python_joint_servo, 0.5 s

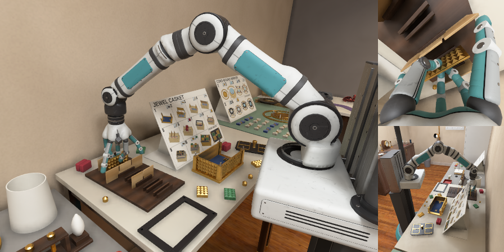R joints 0 50 78 0 52 12, 700 -4 61, 0 0 -100, 98 -21 0, 5, tips 0 -10 146, 95 -31 143, 6 9 146, -6 9 146, -92 -30 143. Torso joints 665. Base. Camera 144 663 518, 35 -87 -35, -92 -38 5
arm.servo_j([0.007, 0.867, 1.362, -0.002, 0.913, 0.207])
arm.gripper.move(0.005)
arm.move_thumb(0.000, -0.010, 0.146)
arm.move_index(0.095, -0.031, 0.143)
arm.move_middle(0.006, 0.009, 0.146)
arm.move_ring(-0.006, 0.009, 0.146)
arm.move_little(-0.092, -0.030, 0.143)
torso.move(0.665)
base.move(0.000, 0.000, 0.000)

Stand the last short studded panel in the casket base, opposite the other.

arm.servo_j([0.008, 0.807, 1.369, -0.001, 0.966, 0.206])
arm.gripper.move(0.000)
arm.move_thumb(0.000, 0.008, 0.134)
arm.move_index(0.094, -0.031, 0.143)
arm.move_middle(-0.004, -0.005, 0.135)
arm.move_ring(0.003, -0.004, 0.136)
arm.move_little(-0.090, -0.029, 0.145)
